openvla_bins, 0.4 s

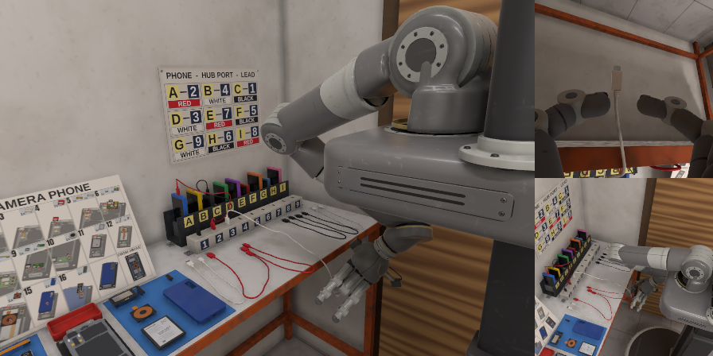R 197 308 942, -59 67 46, -41 25 -88, 27, tips 0 -26 157, 30 122 159, 0 24 160, -30 123 158. Base. Camera 1267, -4 -96 -27

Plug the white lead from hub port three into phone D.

128 130 128 131 124 126 45 128 128 128 128 128 128 128 128 128 128 128 128 128 128 128
